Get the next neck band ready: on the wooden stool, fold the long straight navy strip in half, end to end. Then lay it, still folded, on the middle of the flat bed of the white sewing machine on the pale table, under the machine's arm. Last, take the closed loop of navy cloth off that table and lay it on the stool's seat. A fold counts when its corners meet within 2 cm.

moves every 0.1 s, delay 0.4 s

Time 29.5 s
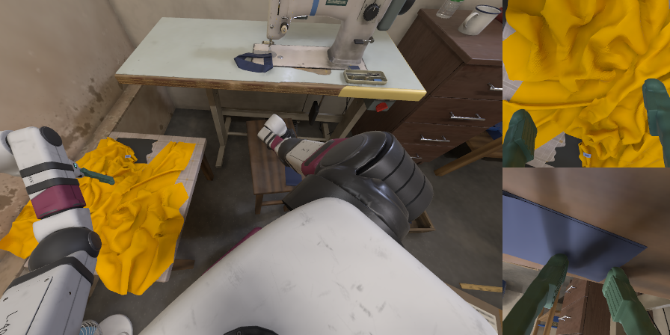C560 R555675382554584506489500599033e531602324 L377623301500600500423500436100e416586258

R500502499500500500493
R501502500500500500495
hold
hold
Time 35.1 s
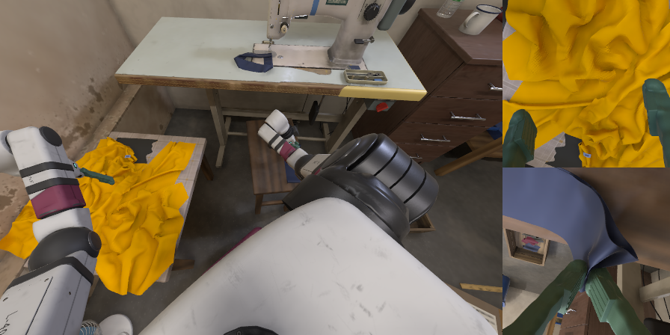C560 R555664375555584506488500599002e543609314 L377623301500600500423500436100e416586258

R496478505502486498500
R494473506502483497500
R493471506501482497500
R493471506501482497500
R494469507502482497500
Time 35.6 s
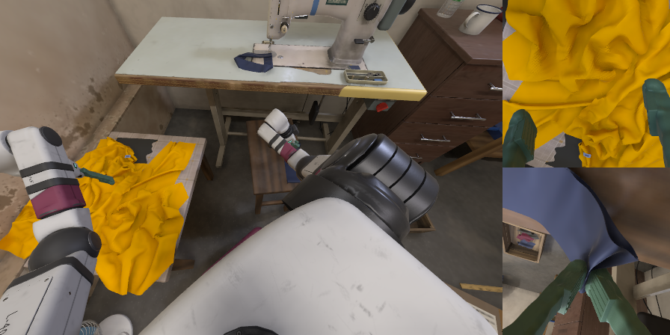C560 R554661375554583511482499598002e545610313 L377623301500600500423500436100e416586258

R494466508503482497500
R494462508503482498500
R494458509503481498500
R494454510503482498500
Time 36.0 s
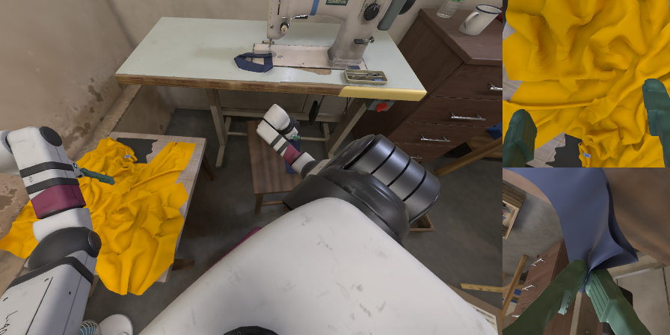C560 R551648378552581527456498590002e549611309 L377623301500600500423500436100e416586258

R494451511503483498500
R495449512503483499500
R496448512503484499500
R495448511503485499500
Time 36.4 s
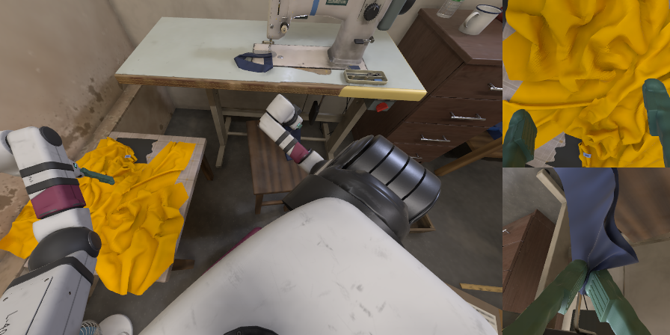C560 R548631382545577545432496573002e555610309 L377623301500600500423500436100e416586258

R494448510502486498500
R493448509501487497500
R492447509501488497500
R491447510500489496500
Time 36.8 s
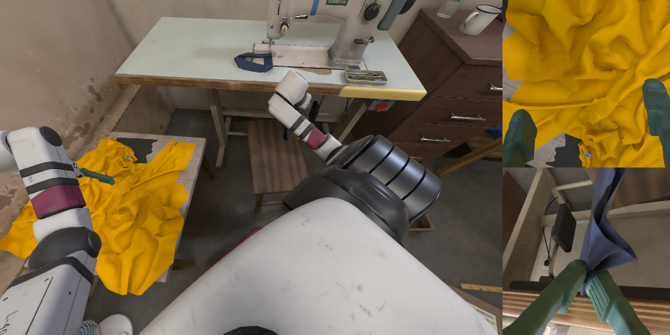C560 R546609387533574559416495553002e566599318 L377623301500600500423500436100e416586258

R490446510500490495500
R491447511500490496500
R494447512499489497500
R502450516499490497500
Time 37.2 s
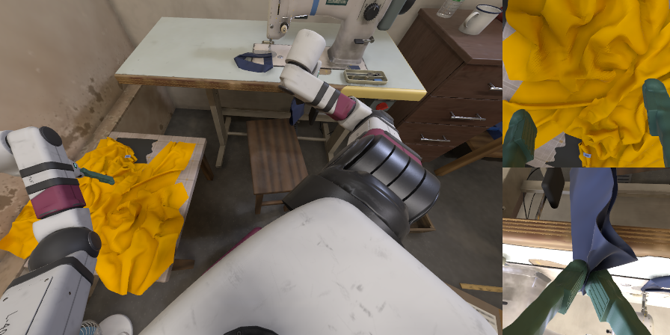C560 R543586391523571567406498535002e577577328 L377623301500600500423500436100e416586258

R510454521500491498500
R521464526501494499500
R531475530501497500500
R537487533502499500500
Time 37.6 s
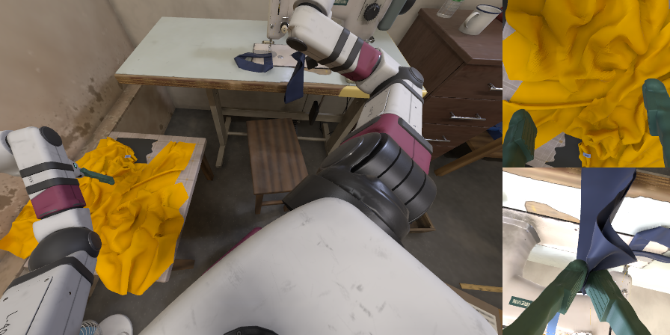C560 R540562396517570569402504520002e578556334 L377623301500600500423500436100e416586258

R540495533503501501500
R542500533503502501500
R543502532504502501500
R541505530504502501500
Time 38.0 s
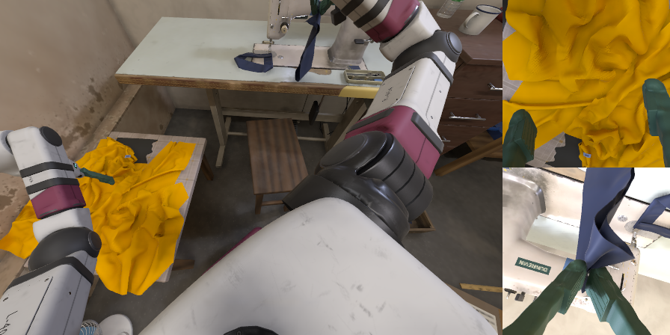C560 R548546406512571570401506511002e579542334 L377623301500600500423500436100e416586258

R538506528504501501500
R531506523504500501500
R524506517503499500500
R518505513502499500500
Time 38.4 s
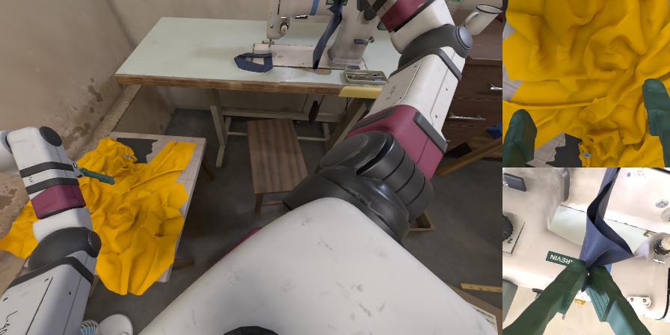C560 R566545421511568572401504512002e580541333 L377623301500600500423500436100e416586258

R511504509502499500500
R505504505
hold
hold
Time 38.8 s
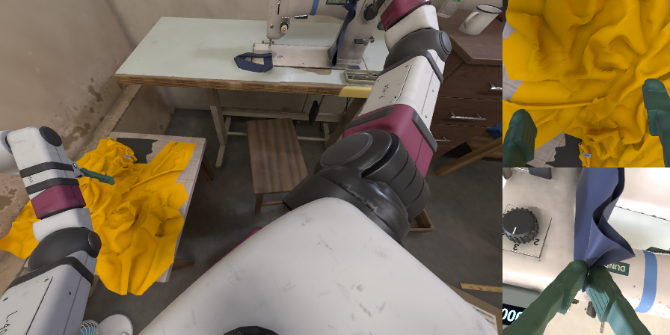C560 R580547430509566575401501511002e575543336 L377623301500600500423500436100e416586257

hold
R500500500
hold
hold
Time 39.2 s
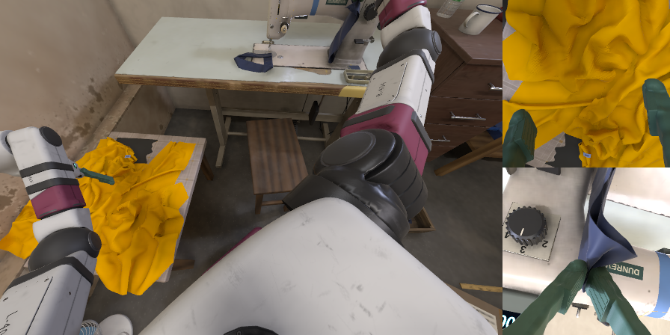C560 R583548433508564576401500510002e574544338 L377623301500600500423500436100e416586258

hold
hold
hold
hold
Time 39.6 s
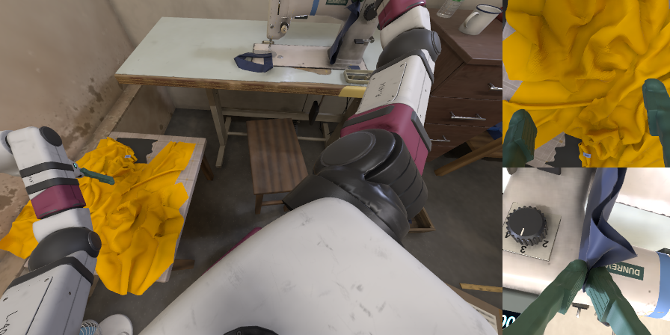C560 R584548433508564576401500510002e574544338 L377623301500600500423500436100e416586258

hold
hold
hold
hold
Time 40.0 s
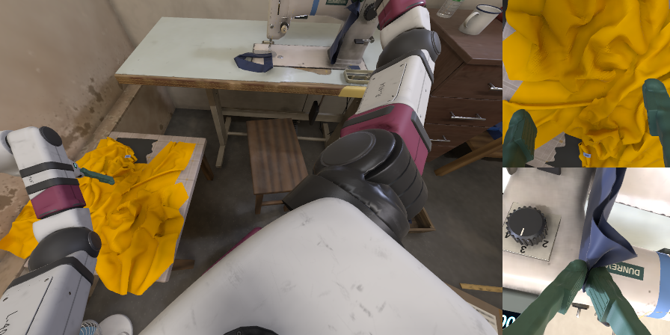C560 R583548433508564576401500510002e574544338 L377623301500600500423500436100e416586258

hold
hold
hold
hold
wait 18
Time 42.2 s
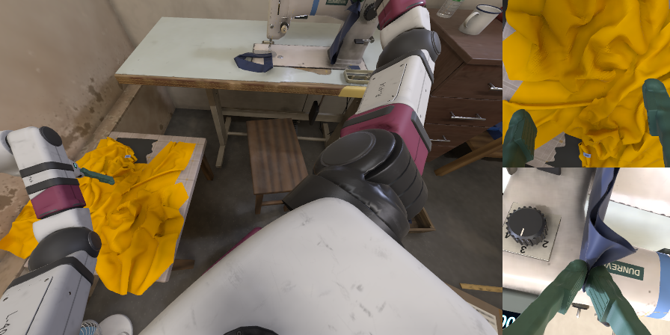C560 R583548433508564576401500510002e574544338 L377623301500600500423500436100e416586258

hold
hold
hold
hold
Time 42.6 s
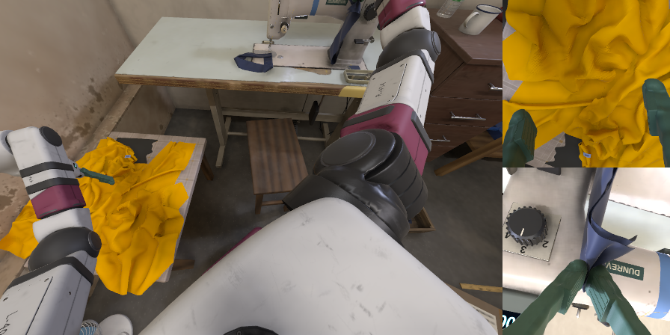C560 R583548433508564576401500510002e574544338 L377623301500600500423500436100e416586258

hold
hold
hold
hold
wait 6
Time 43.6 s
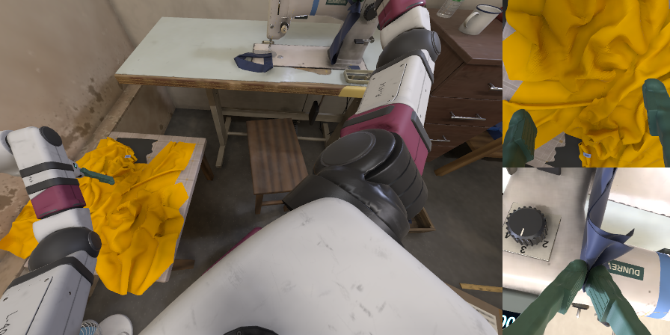C560 R583548433508564576401500510002e574544338 L377623301500600500423500436100e416586258

hold
hold
hold
hold
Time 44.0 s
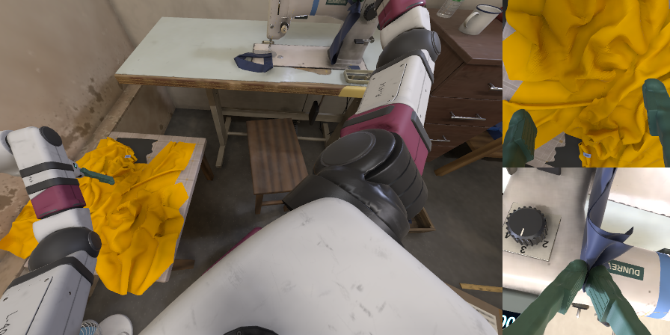C560 R583548433508564576401500510002e574544338 L377623301500600500423500436100e416586258

hold
hold
hold
hold
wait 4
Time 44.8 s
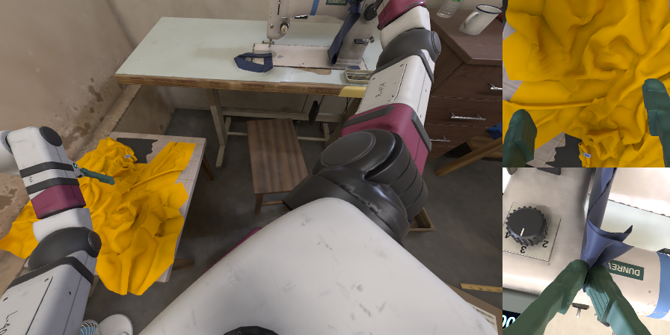C560 R583548433508564576401500510002e574544338 L377623301500600500423500436100e416586258

hold
hold
hold
hold
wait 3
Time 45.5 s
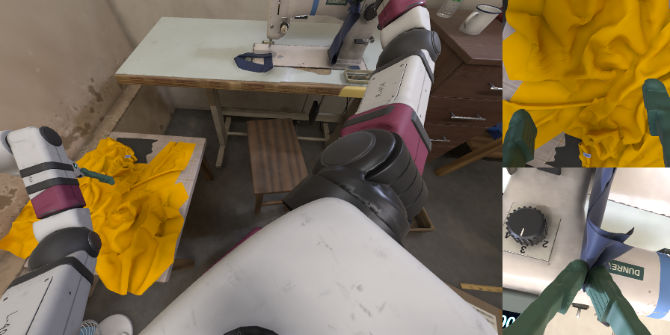C560 R583548433508564576401500510002e574544338 L377623301500600500423500436100e416586258

hold
hold
hold
hold
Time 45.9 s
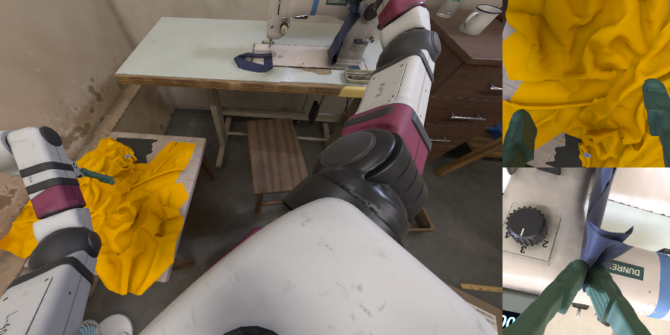C560 R583548433508564576401500510002e574544338 L377623301500600500423500436100e416586258

hold
hold
hold
hold
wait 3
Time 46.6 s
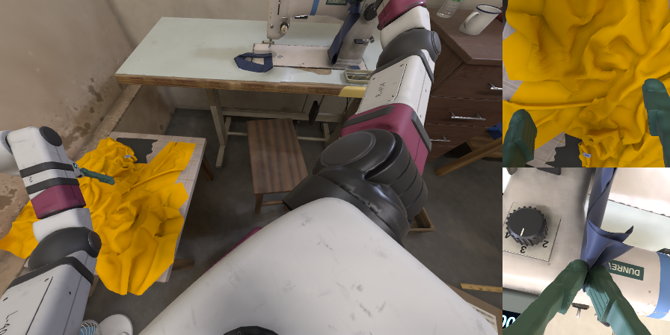C560 R583548433508564576401500510002e574544338 L377623301500600500423500436100e416586258

hold
hold
hold
hold
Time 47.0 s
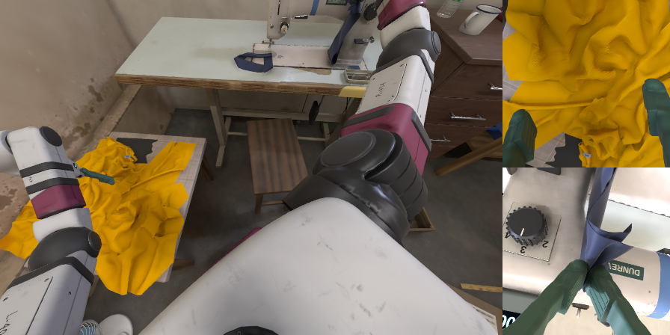C560 R583548433508564576401500510002e574544338 L377623301500600500423500436100e416586258

hold
hold
hold
hold
hold
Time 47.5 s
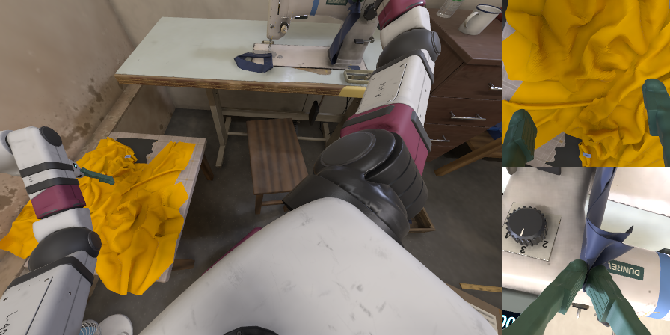C560 R583548433508564576401500510002e574544338 L377623301500600500423500436100e416586258

hold
hold
hold
hold
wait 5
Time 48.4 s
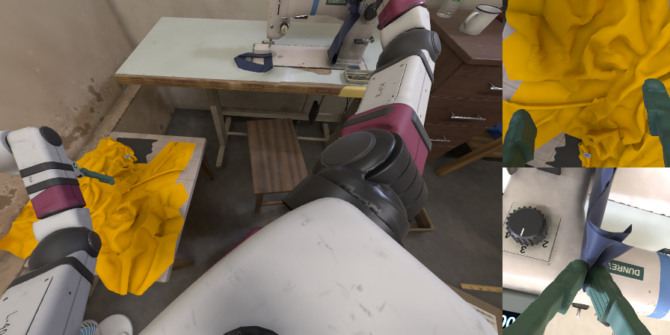C560 R583548433508564576401500510002e574544338 L377623301500600500423500436100e416586258

hold
hold
hold
hold
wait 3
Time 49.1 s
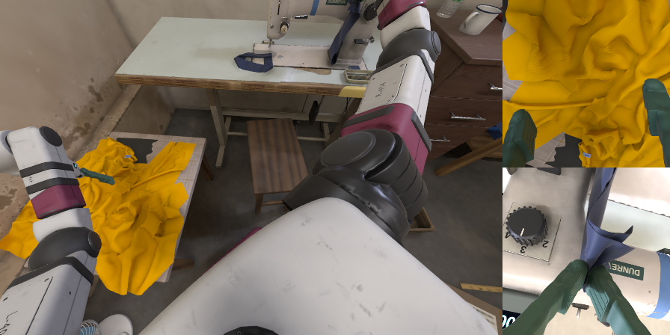C560 R583548433508564576401500510002e574544338 L377623301500600500423500436100e416586258

hold
hold
hold
hold
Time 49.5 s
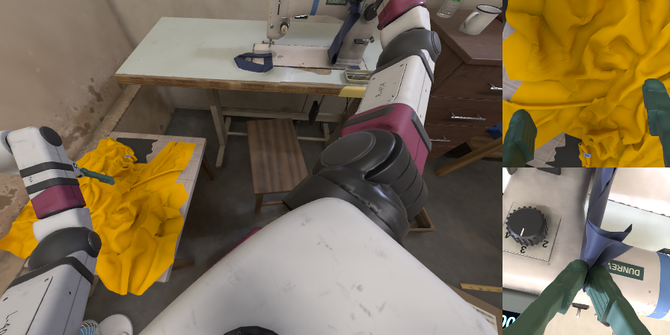C560 R583548433508564576401500510002e574544338 L377623301500600500423500436100e416586258

hold
hold
hold
hold
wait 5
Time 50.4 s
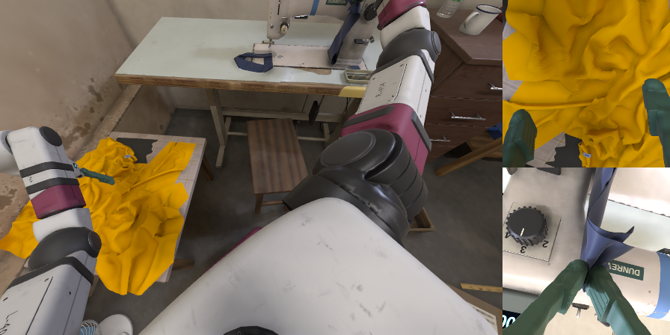C560 R583548433508564576401500510002e574544338 L377623301500600500423500436100e416586258

hold
hold
hold
hold
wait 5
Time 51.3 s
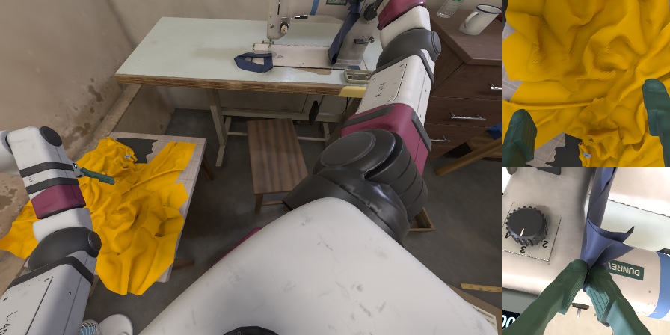C560 R583548433508564576401500510002e574544338 L377623301500600500423500436100e416586258

hold
hold
hold
hold
hold
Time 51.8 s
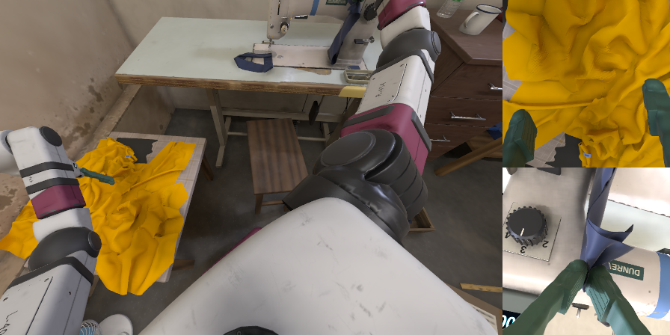C560 R583548433508564576401500510002e574544338 L377623301500600500423500436100e416586258

hold
hold
hold
hold
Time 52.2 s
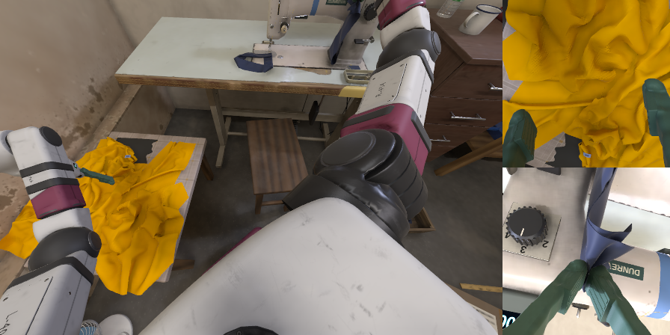C560 R583548433508564576401500510002e574544338 L377623301500600500423500436100e416586258

hold
hold
hold
R487508502500500501500
R474516505
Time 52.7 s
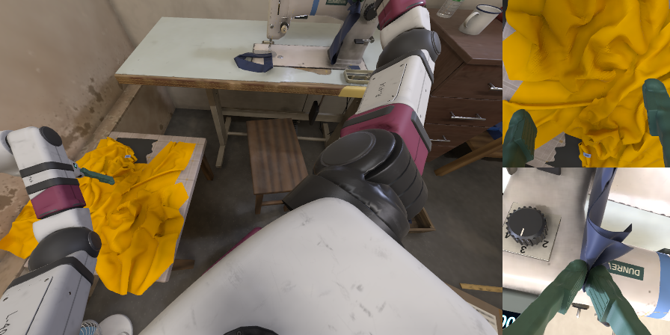C560 R583548433508564576401500510002e574544338 L377623301500600500423500436100e416586258

R469522507
R471525507
R473527507500499500500
R474529507
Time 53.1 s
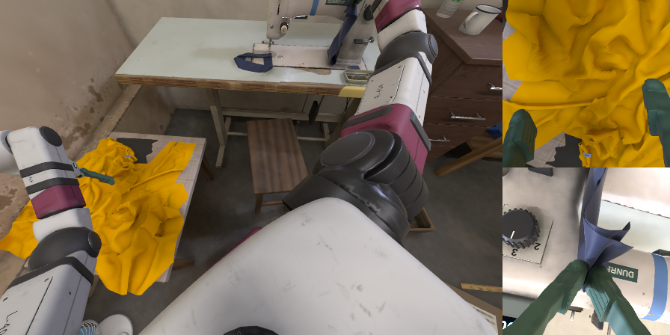C560 R580550434508564576401499510002e573545338 L377623301500600500423500436100e416586258

R474532508499499500500
R475533509
R475533509499499500500
R475533508499499500500
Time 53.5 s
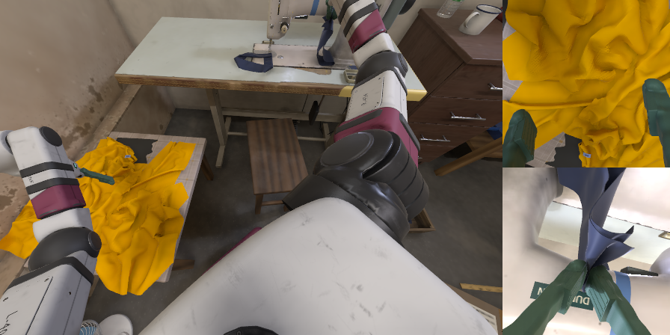C560 R569560436507565576401500510002e569554340 L377623301500600500423500436100e416586258

R474532508499499500500
R474531508499499500500
R475527508499499500500
R477522507499499500500
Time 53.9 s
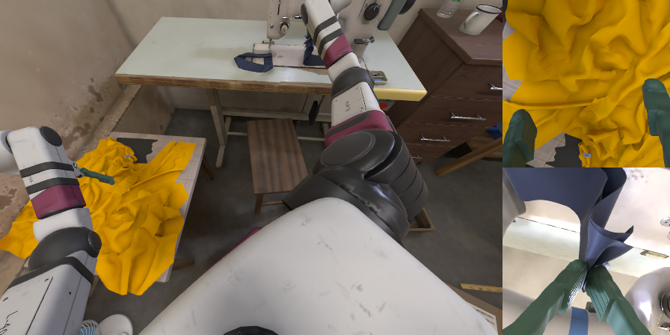C560 R556576441506566575400500509002e559564343 L377623301500600500423500436100e416586258

R481516505
R486512504500499500500
R489509504
R492506503499499500538
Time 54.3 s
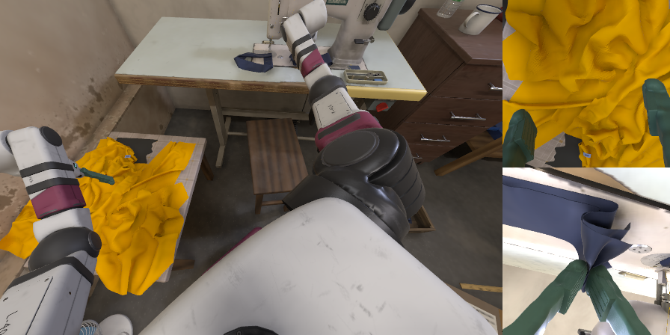C560 R545589444505567574400500507002e547569344 L377623301500600500423500436100e416586258

R495503501
R499501500500500500500
hold
hold
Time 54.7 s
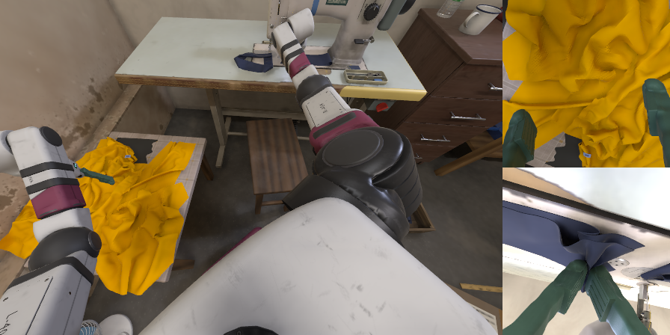C560 R539595446504568573400500506002e539569346 L377623301500600500423500436100e416586258

hold
hold
hold
hold
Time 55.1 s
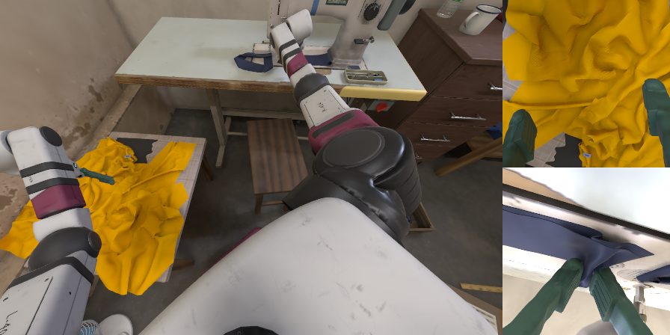C560 R538595447504568573400500505013e538569346 L377623301500600500423500436100e416586258

hold
hold
hold
R499495494
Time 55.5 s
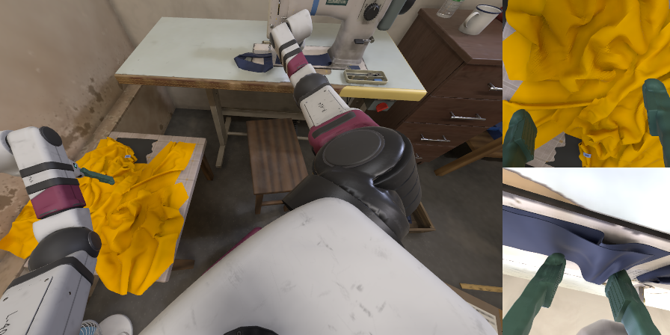C560 R538595447504568573400500505040e538569346 L377623301500600500423500436100e416586258

R498489488
R495486482499501500500
R489484478498501500500
R477487479496501500500
R465491482495501500500
R456496486494501501500
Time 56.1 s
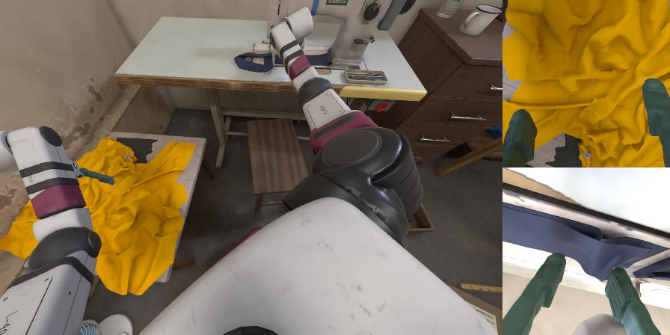C560 R538593444504568573400500505040e541571345 L377623301500600500423500436100e416586258

R451499487493501501500
R450499488492501501500 L500500500
R451499489493502500500
R459502492495501500500
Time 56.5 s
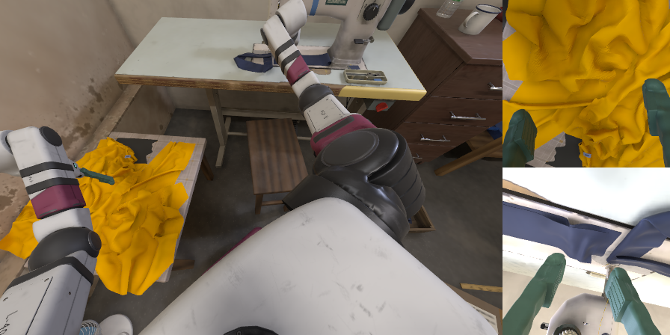C560 R528587436505571570400500507040e540574344 L377623301500600500423500436100e416586258

R469507497496501501500
R483510503
R494510506499500500500
R499506504
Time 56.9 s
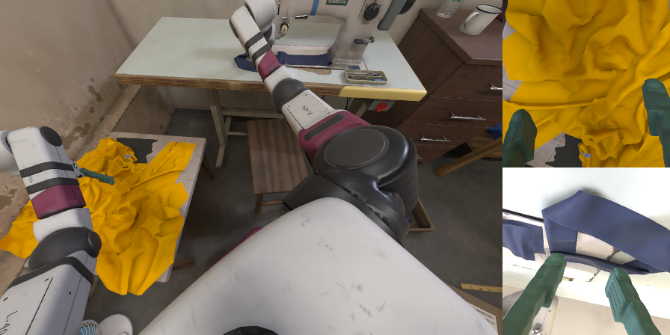C560 R507587430506578562400500509040e521570344 L377623301500600500423500436100e416586258

hold
hold
R501511500
R501522501
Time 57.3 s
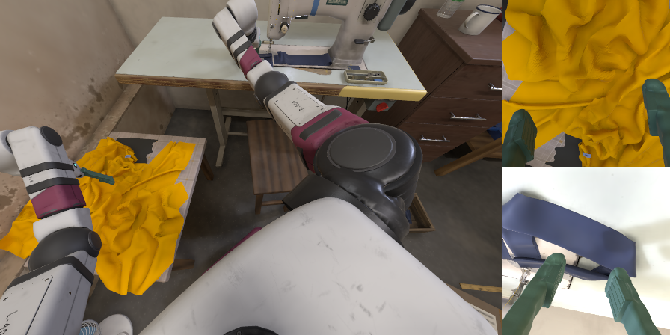C560 R498591431506581558401500510040e512565344 L377623301500600500423500436100e416586258

R501520501
R501512500
R500506499
hold
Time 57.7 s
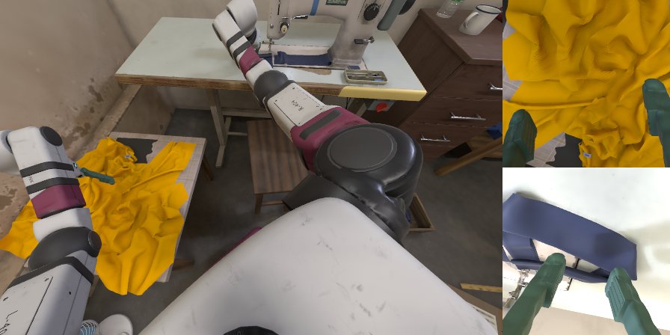C560 R498593431506581559401500510040e512566343 L377623302500600500423500436100e416586258

hold
R500506500499500501490
R500506500499500501490
R500506500499500500490
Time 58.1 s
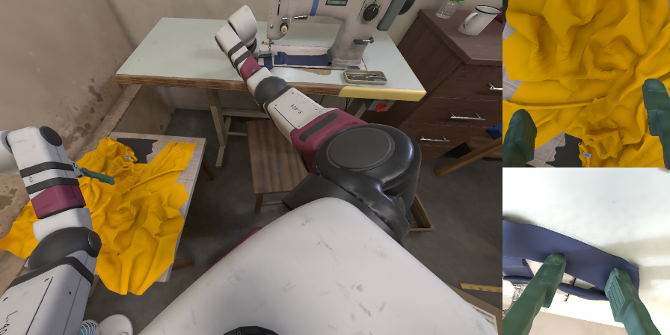C560 R498598432506580559400500510040e513569343 L377623302500600500423500436100e416586258

hold
R500506500499500501490
R500506501499500501490
R500506501498500500490
